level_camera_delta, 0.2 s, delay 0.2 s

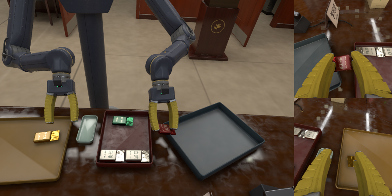R -273 562 491, 12 67 -73, -99 0 -16, 66. L 107 552 472, 13 66 -74, -98 0 -18, 47. Camera 1426, 5 65 76, 100 -8 0

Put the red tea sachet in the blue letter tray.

R587505532499509500497 L596502511499488500497
